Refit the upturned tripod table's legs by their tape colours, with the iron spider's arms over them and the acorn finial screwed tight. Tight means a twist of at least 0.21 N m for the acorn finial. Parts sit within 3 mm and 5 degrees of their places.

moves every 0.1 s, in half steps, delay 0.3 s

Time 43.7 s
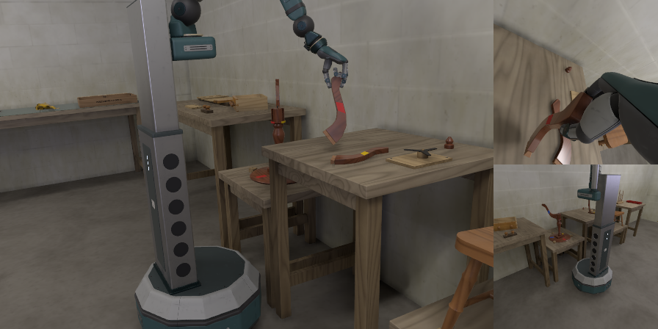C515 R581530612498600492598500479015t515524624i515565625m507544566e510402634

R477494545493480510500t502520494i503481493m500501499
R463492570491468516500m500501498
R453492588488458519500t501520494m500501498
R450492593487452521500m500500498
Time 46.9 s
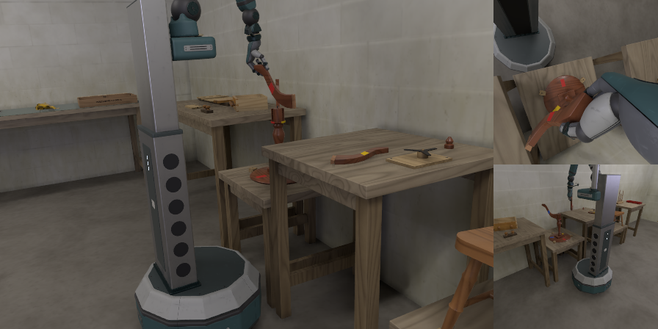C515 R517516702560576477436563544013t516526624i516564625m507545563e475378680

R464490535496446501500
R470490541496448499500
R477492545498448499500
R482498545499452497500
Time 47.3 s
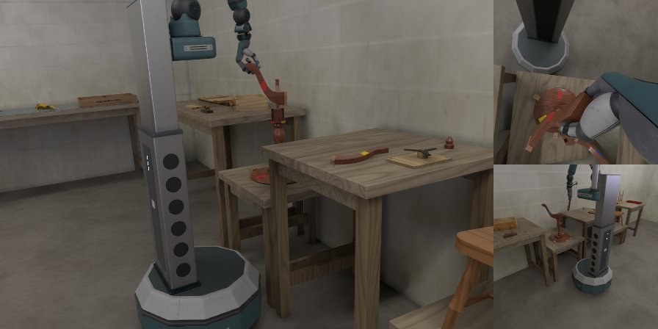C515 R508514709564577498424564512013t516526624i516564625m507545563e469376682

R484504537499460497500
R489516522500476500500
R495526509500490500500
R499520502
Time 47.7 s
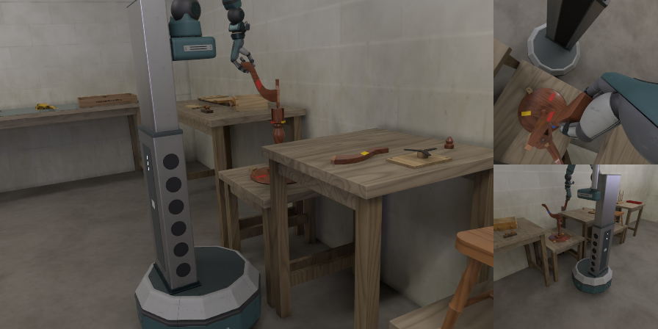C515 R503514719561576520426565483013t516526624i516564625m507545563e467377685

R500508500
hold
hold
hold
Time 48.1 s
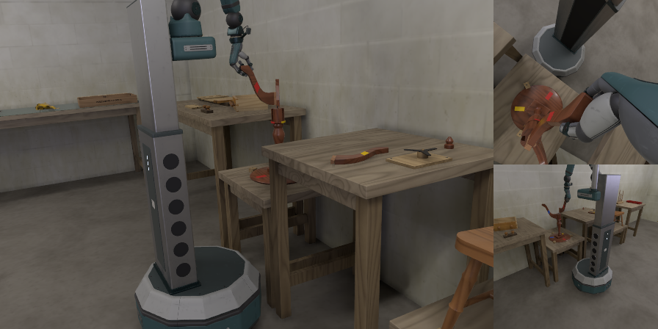C515 R502518722560576525427564477013t516526624i516564625m507545563e469379688

hold
R499502502
R497504501
R495508503
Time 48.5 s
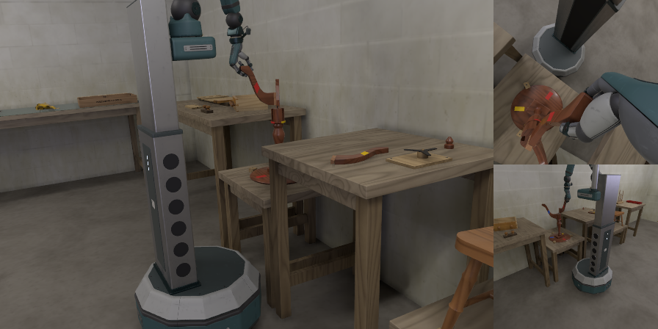C515 R502518722560576525427565477013t516526624i516564625m507545563e469379688

R492510504499500502500
R492508504
R495504503
R498502499500500500500
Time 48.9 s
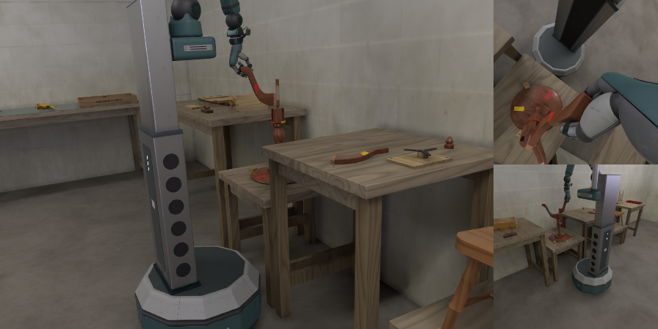C515 R501519722560576524427564477013t516526624i516564625m507545563e469380690

hold
hold
hold
hold
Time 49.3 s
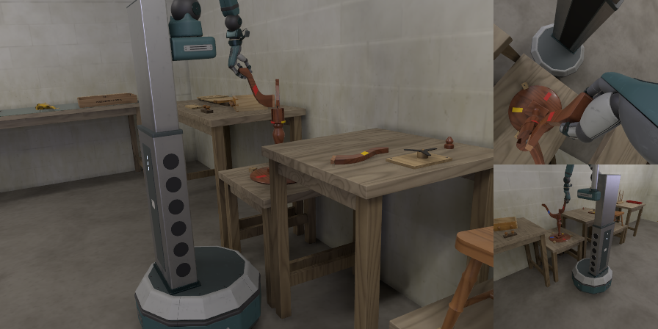C515 R500520723559577524427564476013t516526624i516564625m507545563e469380691

R501502498
R501506498
R501506498
R500504500
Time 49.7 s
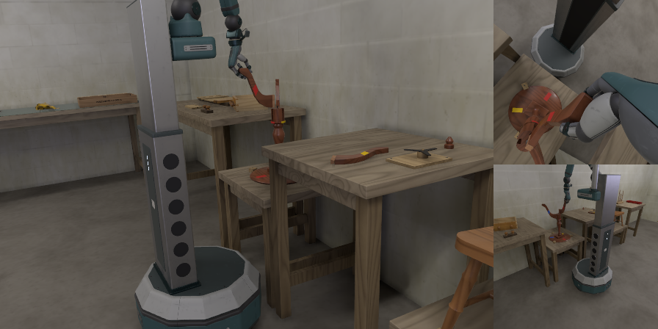C515 R500520723559577524427564476013t516526624i516564625m507545563e469380691

R500504500
R500506500
R500508500
R500512500
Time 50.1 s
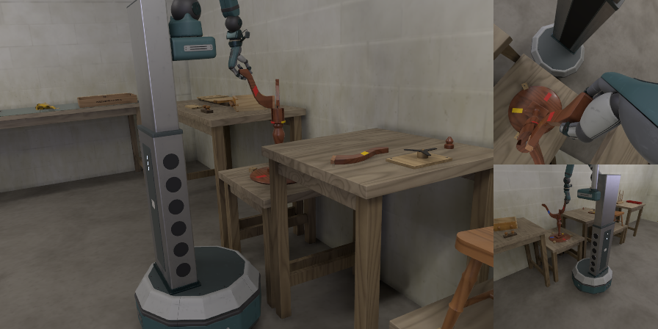C515 R500521722559577524427564476013t516526624i516564625m507545563e470381692

R500514500
R500512500
R500506500t502520494i502483495m500501499
hold
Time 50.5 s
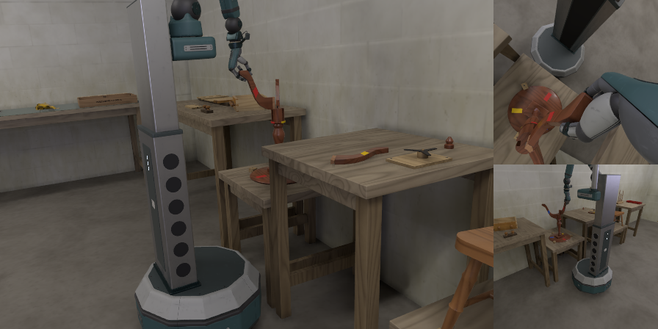C515 R500524722559577524427564476013t516526624i516564625m507545563e472383694

R499500497
hold
R500500500t501515496i502486496
R499502502t500505499i500495499
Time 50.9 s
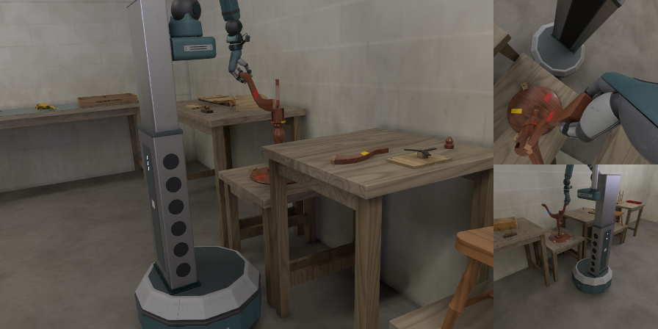C515 R500525722559577524427564476014t517526624i515565625m507546563e472383695

R499504502t500499500i500501500
R499506504500498500500t500499500
R497506503
R497504503
R497504503
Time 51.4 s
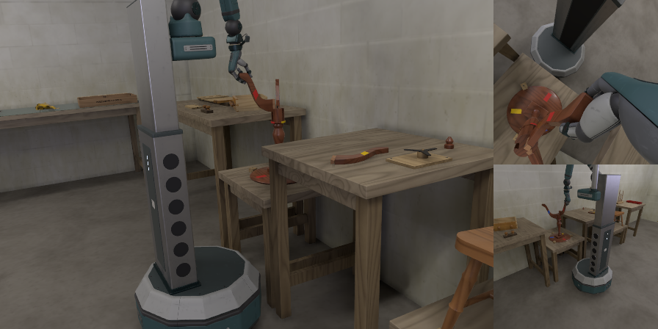C515 R500526723559577524427564476016t516525624i515566625m507546562e472384696

R499506502
R500510500
R500510500
R498510499
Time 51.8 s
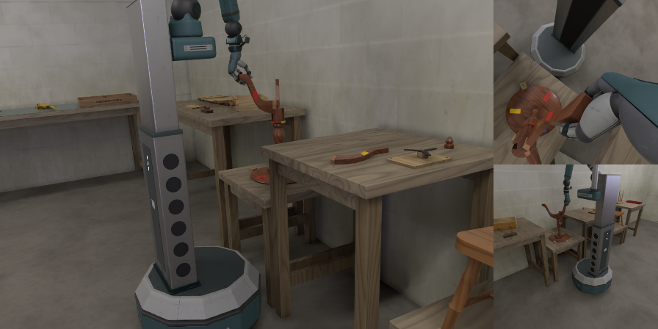C515 R499527724559577524427564476017t517524624i515567625m507546562e473385697

R498510499
R500510500i500498499
R500510500
R501510498t500501499
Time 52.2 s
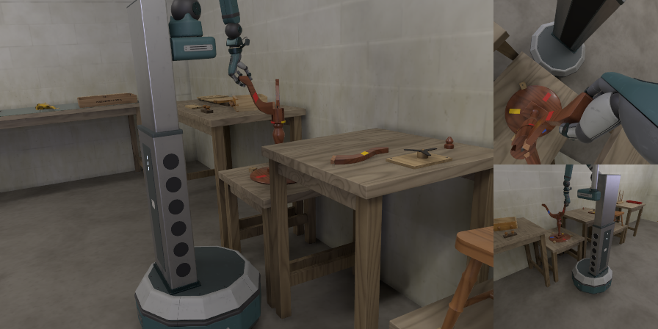C515 R499529724559577524427564476017t517524624i515567625m507546562e474387699

R500510500
R500510500t499502500i501500500m499498512
R498512499t499508499i501494499m500498511
R498510499t500514497i502487497m500499505
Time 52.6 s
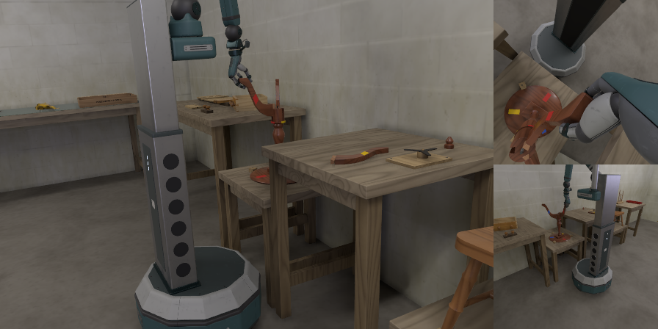C515 R499532723559577524427564476017t517524624i515566625m507546562e475388701

R500510500t501519495i502481494m500500497
R500510500t501515496i502485495m500500497
R500510500t501511498i501489498m500500497
R500510500t501506499i501495499m500500497
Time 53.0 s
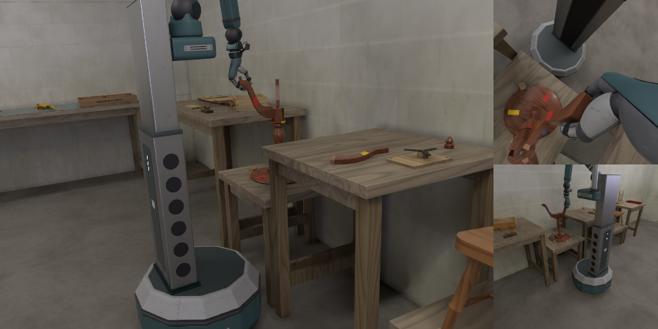C515 R499534724559577524427564476013t516527624i516566625m507543571e476390703

R500510500t501504499i501496499m500500497
R500510500t500502499i500497499m500501498
Rt500502500
Rm500500501
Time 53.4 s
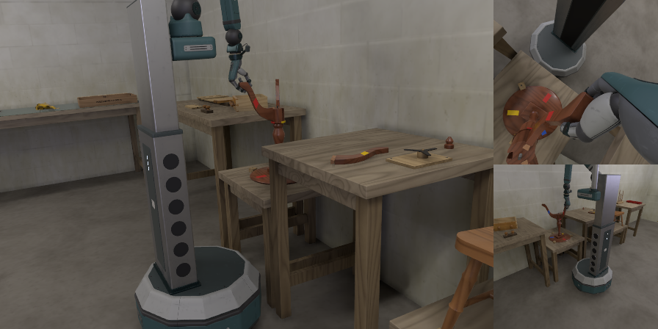C515 R499536724559577524427564476013t516526624i515566625m507543567e477392704

hold
Rm500500502
Rt500502500i500498500m500500501
R498500499500498500500t500501500i500499500m500501500
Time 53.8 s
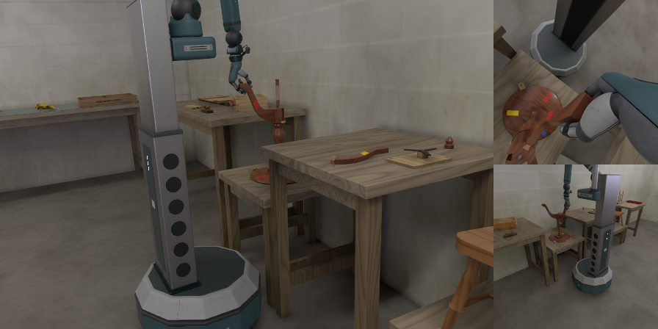C515 R499537724559577524427564476014t516526624i515567625m507544567e478392705

R497500501t500499500i500501500m500500499
Rt500496500i500503500
R496498507500498500500t500494500i500505500
R485486522500492500500t500486500i500516500m500500502
R476472536500486500500m500500506
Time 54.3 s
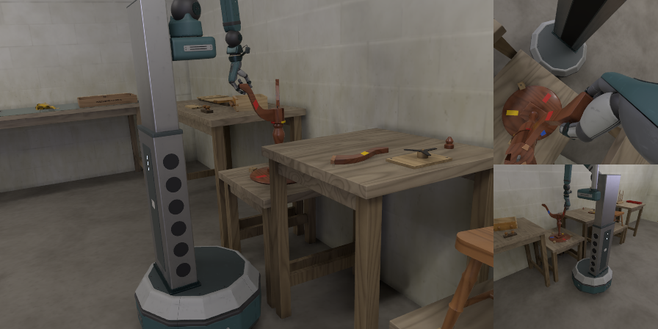C515 R499537724559577525427564475017t516524625i515569625m507544566e477392705

R480454529i500509500
R489438513500496500500i500502500m500500505
R497430501i500499500
R501434498t499500500
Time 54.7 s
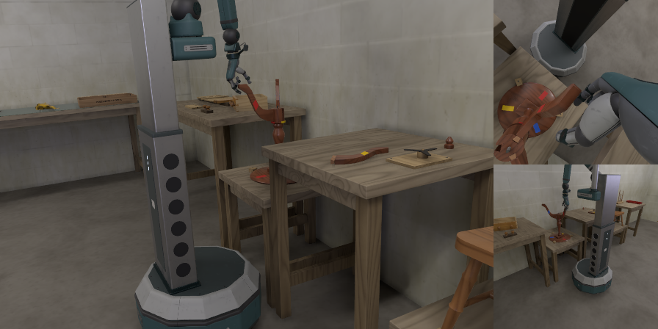C515 R495532730557577529429564470037t516511625i515584625m507544571e472389703

R502458501
hold
R502500501
hold
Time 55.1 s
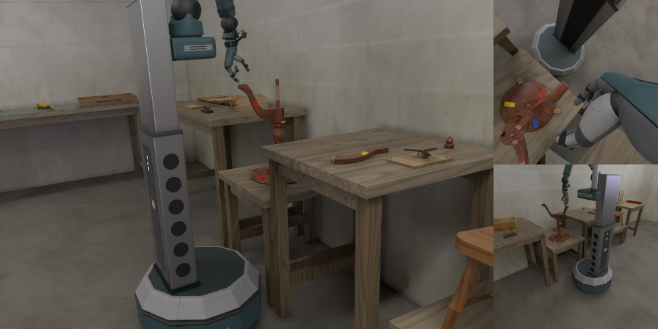C515 R495519730557577529429564470038t515510625i515583625m507544574e466380693

R501498498500502500500
R509496492502512501500
R519492485504526499500
R529490475507540498500
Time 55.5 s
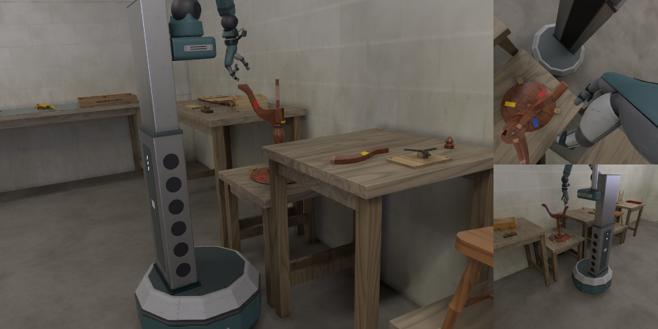C515 R495519730557577529429564470038t515511625i515583625m507544574e466380693

R535486467509550499500
R539484464509554499500
R539484464509556499500
R537484461511556499500
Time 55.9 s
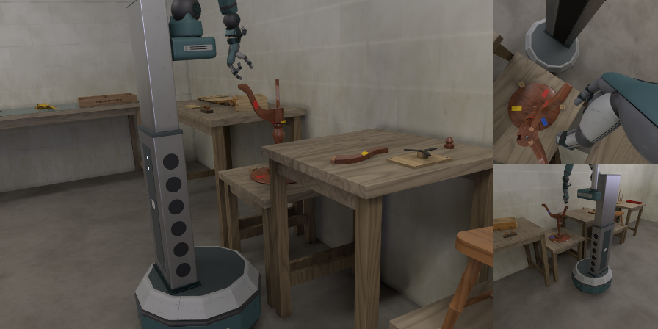C515 R501517725564575516425565493038t515511625i515583625m507544574e467379689

R535484461511556499500
R535484461511554499500
R534486458511554499500
R536486459511554499500
